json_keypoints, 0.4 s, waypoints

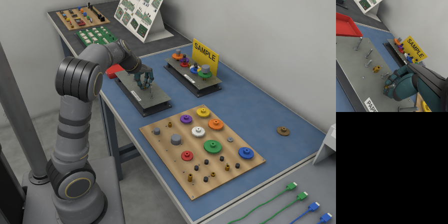R 328 391 52, 0 0 -100, 89 46 0, 7, tips 12 28 104, 20 46 105, 5 48 105. Base. Camera 180 -505 669, 20 74 -64, 97 -25 1
{"arm": {"points": [327.8, 390.9, 172.3, 316.2, 384.7, 52.3, 340.0, 397.1, 52.3], "thumb": [11.8, 27.6, 104.4], "index": [20.2, 46.3, 105.3], "middle": [4.8, 47.8, 105.2]}, "base": [0.0, 0.0, 0.000]}

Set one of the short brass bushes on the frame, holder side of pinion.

{"arm": {"points": [327.8, 391.2, 168.4, 313.0, 383.2, 48.3, 343.5, 398.9, 48.4], "thumb": [11.7, 23.6, 104.5], "index": [19.8, 51.4, 105.4], "middle": [4.8, 52.8, 105.3]}, "base": [0.0, -0.2, 0.000]}
